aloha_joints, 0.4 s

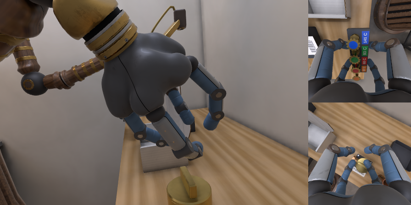R joints 35 5 -9 108 32 -89 85, 660 -367 207, 53 31 -79, -13 -89 -44, 46, tips 0 -33 179, 33 0 179, 0 33 179, -33 0 179. L joints -8 1 2 108 -1 -109 51, 533 200 119, 0 1 -100, -70 -72 0, 73, tips 0 46 178, 47 -4 178, 3 -46 177, -45 3 177. Torso joints 617. Base. Camera 575 -656 319, 10 98 -19, 99 -12 -11
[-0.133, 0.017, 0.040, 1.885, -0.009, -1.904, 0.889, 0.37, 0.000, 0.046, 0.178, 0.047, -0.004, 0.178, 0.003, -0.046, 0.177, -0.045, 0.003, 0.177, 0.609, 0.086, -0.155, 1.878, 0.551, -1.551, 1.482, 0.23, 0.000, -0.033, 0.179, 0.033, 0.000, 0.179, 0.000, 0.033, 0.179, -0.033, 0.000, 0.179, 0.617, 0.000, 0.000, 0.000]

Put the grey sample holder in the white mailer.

[-0.223, 0.127, -0.035, 1.757, 0.001, -1.882, 1.056, 0.29, 0.001, 0.029, 0.172, 0.022, 0.015, 0.167, -0.015, -0.023, 0.167, -0.022, -0.015, 0.167, 0.610, 0.085, -0.155, 1.878, 0.552, -1.551, 1.481, 0.24, 0.000, -0.033, 0.179, 0.033, 0.000, 0.179, 0.000, 0.033, 0.179, -0.033, 0.000, 0.179, 0.617, 0.000, 0.000, 0.000]
